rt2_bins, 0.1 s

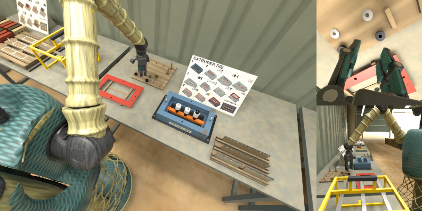R 741 -201 102, 0 0 -100, -87 -49 1, 43. Base. Camera -53 -471 863, 57 9 -82, 23 -97 5

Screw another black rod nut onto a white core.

0 136 141 124 128 129 149 154 128 128 128
